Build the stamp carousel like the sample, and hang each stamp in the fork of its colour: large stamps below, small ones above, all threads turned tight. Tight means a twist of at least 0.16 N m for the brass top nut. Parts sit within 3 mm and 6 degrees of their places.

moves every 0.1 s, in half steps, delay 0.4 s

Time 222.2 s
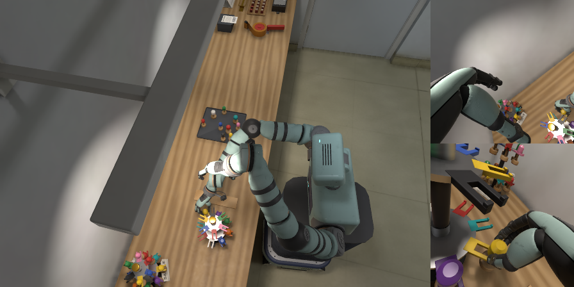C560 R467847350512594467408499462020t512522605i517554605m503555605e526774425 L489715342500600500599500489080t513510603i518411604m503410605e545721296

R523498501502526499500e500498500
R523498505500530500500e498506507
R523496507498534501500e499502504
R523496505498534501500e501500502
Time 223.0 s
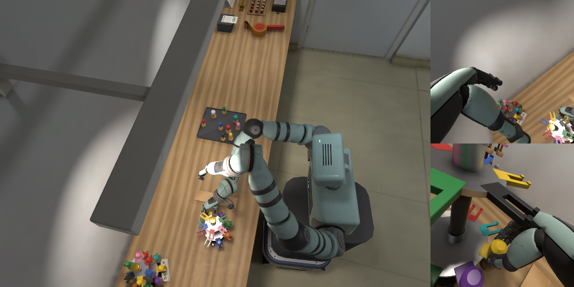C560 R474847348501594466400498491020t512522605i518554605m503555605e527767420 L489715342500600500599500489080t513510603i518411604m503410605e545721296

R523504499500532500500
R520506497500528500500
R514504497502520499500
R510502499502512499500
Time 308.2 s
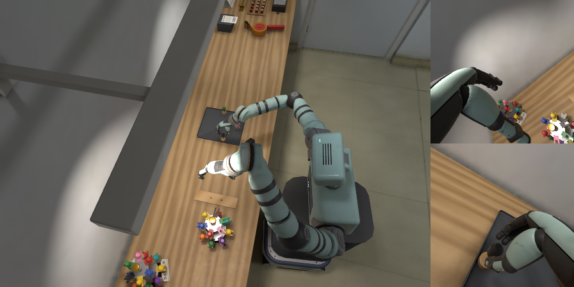C560 R490860469489596472407500536032t512517605i518562606m503562605e589810489 L489715342500600500599500489080t513510603i518411604m503410605e545721296

R500496500500502500500t500507500i500493500m500495500
Ri500493500m500495500
Rt500506500i500493500m500495500
R503496497t500505500i500493500m500495500
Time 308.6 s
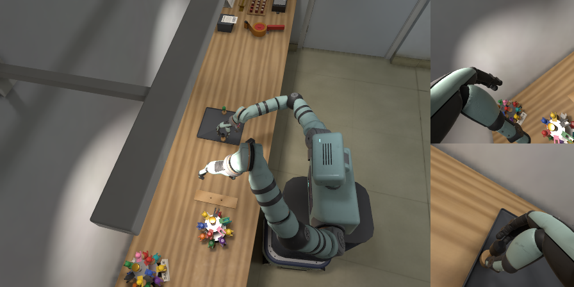C560 R490860469489596472407500536031t512518605i518561606m503561605e589810489 L489715342500600500599500489080t513510603i518411604m503410605e545721296

Rt500501500i500496500m500495500
Ri500498499m500494500
Rt501507498i500494498m500499499
Rt501512497i500492498
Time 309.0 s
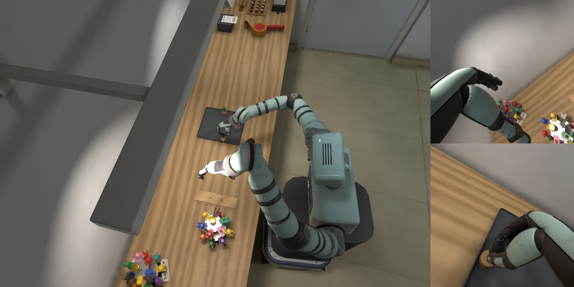C560 R490860470489595472407500537018t512524605i518554606m503555606e589810489 L489715342500600500599500489080t513510603i518411604m503410605e545721296

R501492497t501513497m500500499
R502470493500498500500t501511497m500498499
R501448483m500497499
R498442452
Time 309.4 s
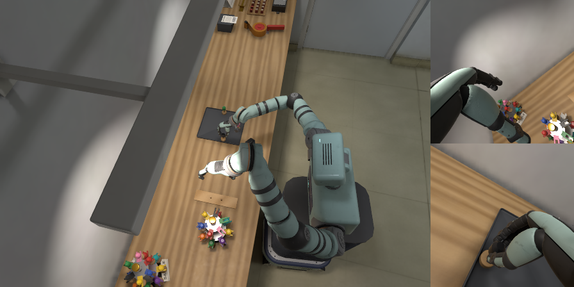C560 R490860470489596472407500537016t513523605i518552606m503553606e589810489 L489715342500600500599500489080t513510603i518411604m503410605e545721296

R498442420500502500500e473498494
R497450404i498492497m501496499
R495456398500502500500t502510497i498491497m501496498
R495462398t502512497i499490497
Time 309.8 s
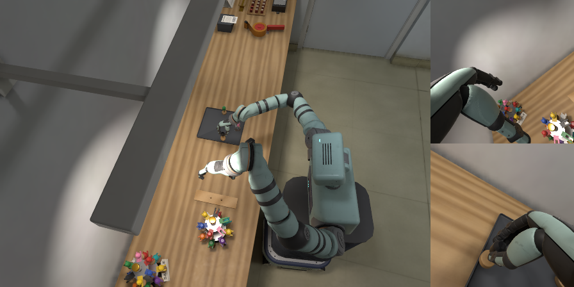C560 R489851465489596472407500536015t512525605i519552606m503554605e587806490 L489715342500600500599500489080t513510603i518411604m503410605e545721296

R497464398
R496466396500502500500m500496499
R496466396i499491497
R496468396498502501500t502513496
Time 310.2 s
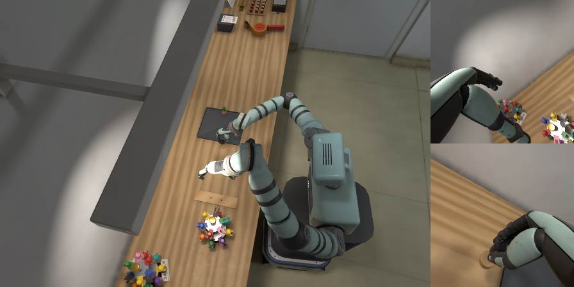C560 R488843446489596473407500537015t512525605i518551606m504554605e581807488 L489715342500600500599500489080t513510603i518411604m503410605e545721296

R496468396
R496470396500502500500
R496470396500502500500
R496470396
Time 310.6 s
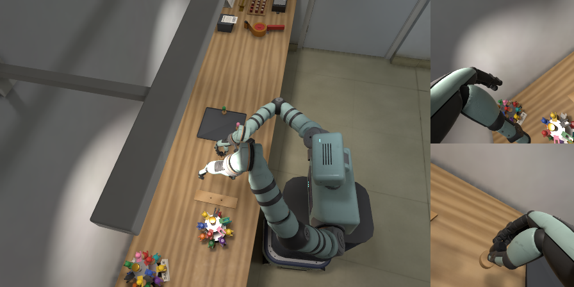C560 R487836424489596473408500539014t512525605i518551606m503554605e566809481 L489715342500600500599500489080t513510603i518411604m503410605e545721296

R496472396500502500500
R498472395
R498472395498502501500
R496472396e450480409
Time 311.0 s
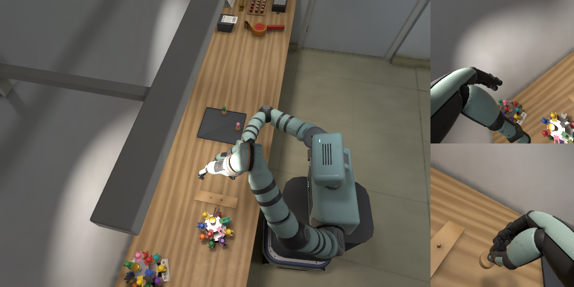C560 R486830398488596473408500540014t512525605i518551606m503554605e545808465 L489715342500600500599500489080t513510603i518411604m503410605e545721296

R497472398498502501500e457480405
R498472401e464476407
R498474408500502500500e472476410
R500480424
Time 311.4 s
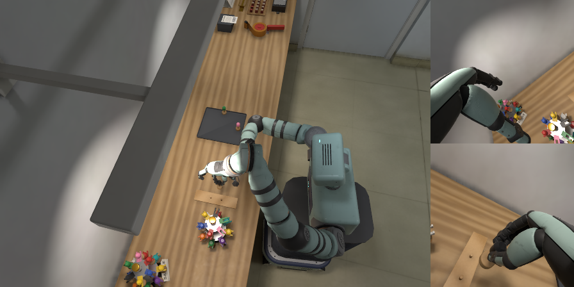C560 R485825377488596473409500542014t513525605i518551606m503554605e535804451 L489715342500600500599500489080t513510603i518411604m503410605e545721296

R500484445
R503488472
R504494492
Rt502511497i499492497
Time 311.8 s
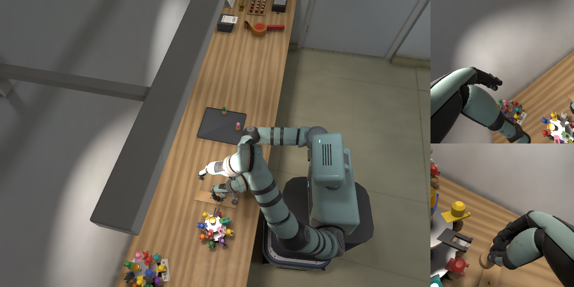C560 R484820356488596474410500543014t513525605i518551606m503554605e526798430 L489715341500600500599500489080t513510603i518411604m503410605e545721296

Rt502509498i499493498m500497499
hold
Rt501509498
R503496503
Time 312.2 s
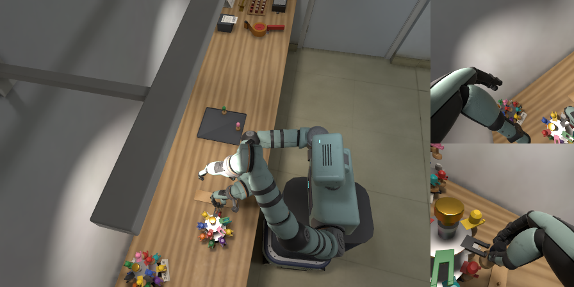C560 R484819351487596474410500543014t513525605i518551606m503554605e525796423 L489715341500600500599500489080t513510603i518411604m503410605e545721296

hold
R503498503
hold
hold
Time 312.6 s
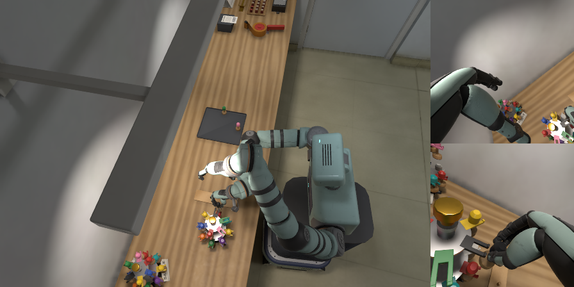C560 R484819351487596473410500543015t513525605i518551606m503554605e525796423 L489715341500600500599500489080t513510603i518411604m503410605e545721296

hold
R499496492504500499500
R497496484506500498500
R495496480504500501500
R497496480
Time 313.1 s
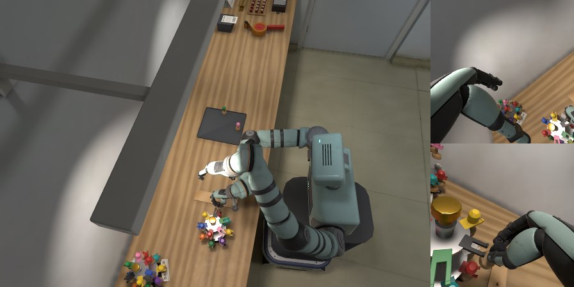C560 R484819351487596473410500543015t513525605i518551606m503554605e525796423 L489715342500600500599500489080t513510603i518411604m503410605e545721296

R495496480500496500500
R494496483500492500500
R492496488500488500500
R491496492500480500500
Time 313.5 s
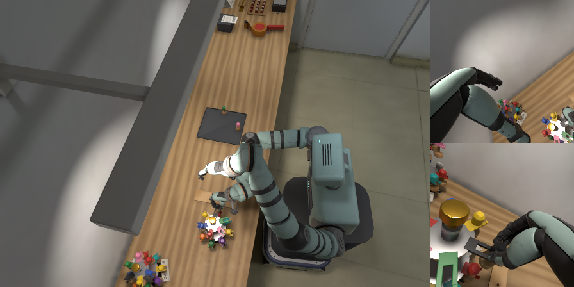C560 R483819348488596476410500543015t513525605i518551606m503554605e525795419 L489715341500600500599500489080t513510603i518411604m503410605e545721296

R488496496499474503500
R487498500499470503500
R488498502500468500500
R488496502500466500500
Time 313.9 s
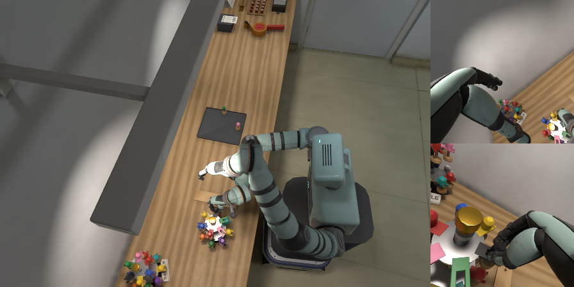C560 R481819344490597476407500538015t513525605i518551606m503554605e525795416 L489715341500600500599500489080t513510603i518411604m503410605e545721296

R487496500498466501500
R487496498498466501500
R487498498500466500500t500510498
R487498498500466500500
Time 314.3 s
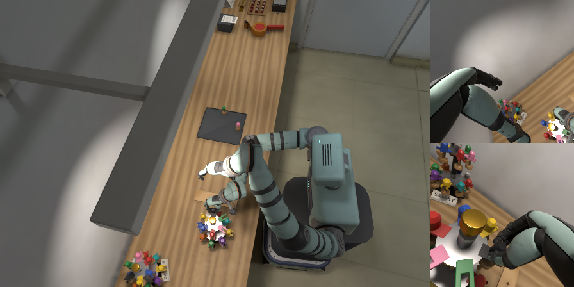C560 R477819343496597474401500513015t513525605i518551606m503554605e525799420 L489715341500600500599500489080t513510603i518411604m503410605e545721296

R488496496500466500500
R489496493500466500500
R489496493498466501500
R489498493499466503500
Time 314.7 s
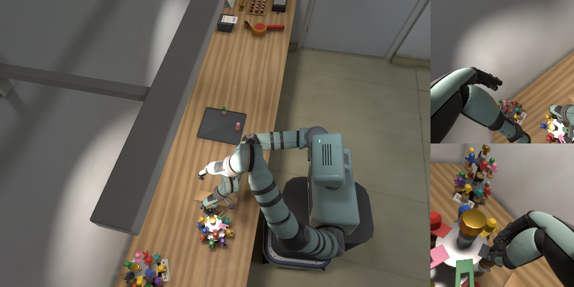C560 R474819343502596474400500490015t513525605i518551606m503554605e526801422 L489715342500600500599500489080t513510603i518411604m503410605e545721296

R491502492501466502500
R491504492500468500500
R494504494500476500500
R498504494500484500500t501510497
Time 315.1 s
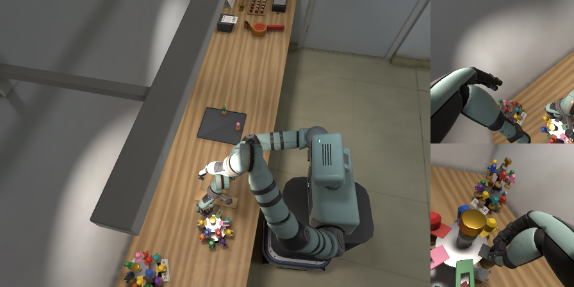C560 R471819342509596475406500465015t512525605i518551606m503554605e526802421 L489715341500600500599500489080t513510603i518411604m503410605e545721296

R501500497498492501500
hold
hold
R503498501502500499500t500507498i500495498
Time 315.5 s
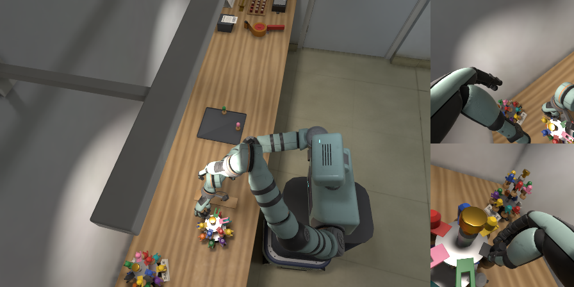C560 R469820340514596478417500445015t512525605i518551606m503554605e526802418 L489715341500600500599500489080t513510603i518411604m503410605e545721296

Rt500502500i500498500m500499500
Rt500499500i500501500m500501500
R503496501t500499500i500502500m500502500
Rt500499500i500502500m500502500
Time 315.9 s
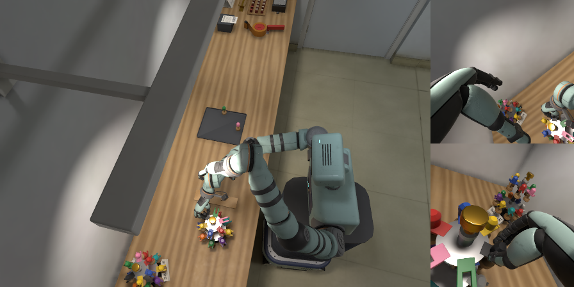C560 R469820340515596478419499442015t512525605i518551606m503554605e526802417 L489715342500600500599500489080t513510603i518411604m503410605e545721296

Rt500498500i500503500m500503500
Rt500495500i500506500m500505500
R501494504t501493500i500510499m500507500
R490484514t501495499i500507499m500504500
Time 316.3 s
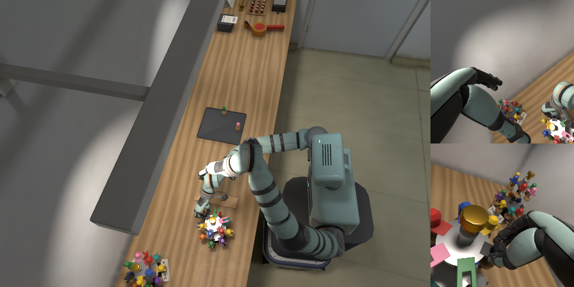C560 R469821339516596478419500441018t512523605i518552606m503555605e526802417 L489715341500600500599500489080t513510603i518411604m503410605e545721296

R481476530t501498499
R482480559500504500500
R490488590498510501500
R502498605498512501500
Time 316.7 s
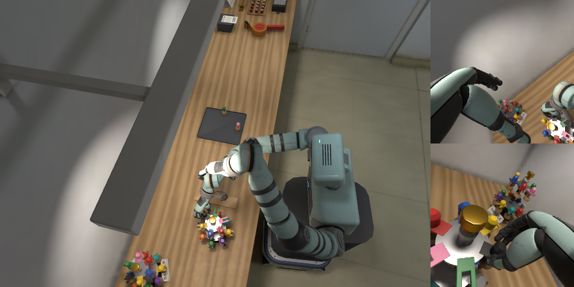C560 R469820340515596478419500441028t512519605i518558606m503560606e526802417 L489715341500600500599500489080t513510603i518411604m503410605e545721296

R509506609500514500500
R513510607500516500500
R515512607500516500500
R517514606502516499500
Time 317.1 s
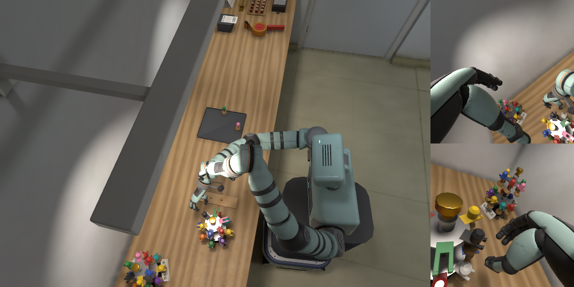C560 R465817352514596477417499445032t513517604i518562605m503562606e526801425 L489715341500600500599500489080t513510603i518411604m503410605e545721296

R519516606501516497500
R519518606499516498500
R518518604500518500500
R520516603500518500500e551518557
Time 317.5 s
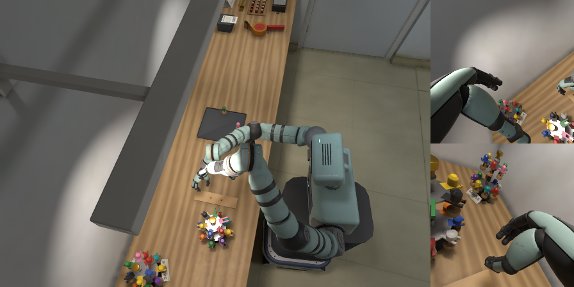C560 R466819376511596475411498455032t513517604i518562605m503562606e532806444 L489715342500600500599500489080t513510603i518411604m503410605e545721296

R520516603499518498500
R520518603501518497500
R520518603502518499500
R521518600500518500500
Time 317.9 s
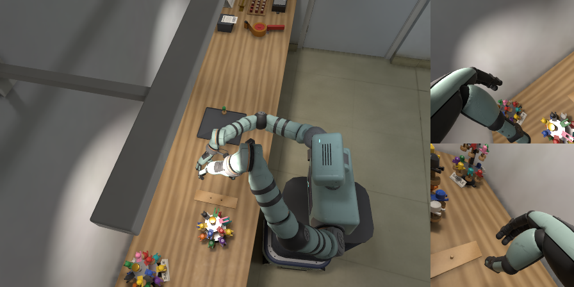C560 R470824399508596474406499467032t513517604i518562605m503562606e543809461 L489715342500600500599500489080t513510603i518411604m503410605e545721296

R522518602500520500500
R520518603500520500500
R520518601500518500500e549506526
R521518600502518499500e546506523
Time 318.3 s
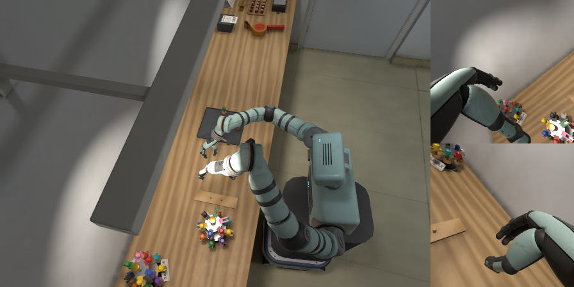C560 R474829425504596473402499482032t513517604i518562605m503562606e559812476 L489715342500600500599500489080t513510603i518411604m503410605e545721296

R521518600502520499500
R521518600500520500500
R522518602500518500500
R522520602502518499500
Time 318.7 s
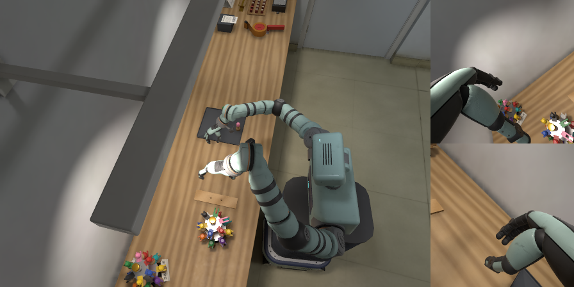C560 R478833449500596472400499496032t513517604i518562605m503562606e571812483 L489715342500600500599500489080t513510603i518411604m503410605e545721296

R521520600502518499500
R521518599500518500500
R523518598500516500500
R523518600502516499500
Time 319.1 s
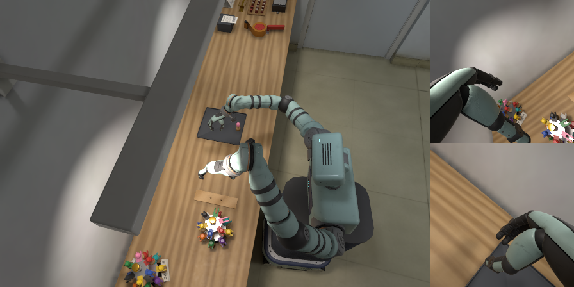C560 R482838472496596471401499511032t513517604i518562605m503562606e581811487 L489715342500600500599500489080t513510603i518411604m503410605e545721296

R521518600502516499500
R520518597500514500500
R520518590502512499500
R516514573502510499500
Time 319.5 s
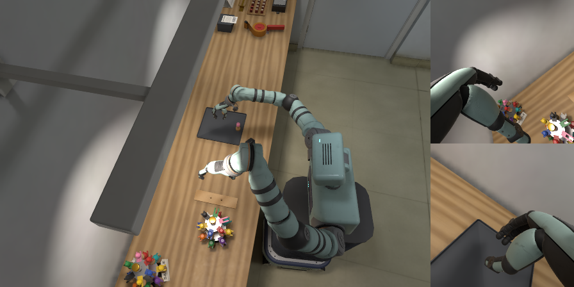C560 R486843492493596472402499522032t513517604i518562605m503562606e584811488 L489715342500600500599500489080t513510603i518411604m503410605e545721296

R512508553502508499500
R507502527
hold
hold
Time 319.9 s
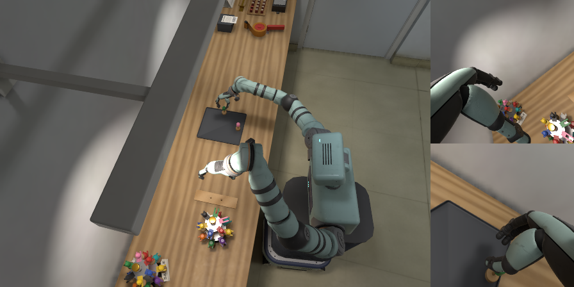C560 R490848514490596472405500532032t513517604i518562605m503562606e583812487 L489715342500600500599500489080t513510603i518411604m503410605e545721296

hold
hold
hold
R501494496
